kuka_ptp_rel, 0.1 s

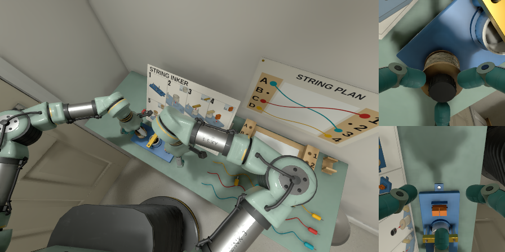R joints 102 47 -93 120 -116 111 93, 422 -211 180, 0 0 -100, -54 84 0, 62, tips 0 -39 147, 33 19 146, -34 20 146. L joints 97 10 -111 79 -104 85 -86, 546 24 63, 0 0 -100, -60 -80 0, 38, tips 0 27 132, 23 -14 133, -23 -13 133. Torso joints 327. Base. Camera 250 -300 793, 41 10 -91, 7 -99 -8

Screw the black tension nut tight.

R: GRIP(62.1)
L: PTP_REL {A1 -0.38, A2 0.18, A3 0.77, A4 0.01, A5 -0.72, A6 0.64, A7 11.68}
